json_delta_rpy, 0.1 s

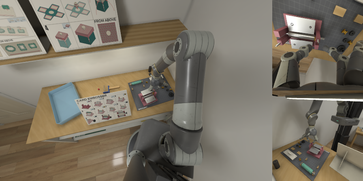R 519 168 145, -5 -12 -99, 78 -63 4, 34, tips 0 -30 176, 30 122 159, 0 28 178, -30 125 157. Base. Head 20 61. Camera 3 180 976, 46 17 -87, 35 -94 0

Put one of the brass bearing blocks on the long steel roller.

{"arm": {"position": {"x": 1.4, "y": -2.5, "z": 4.6}, "rotation": {"roll": 1.1, "pitch": -0.2, "yaw": 6.3}, "grip": 0.16}}
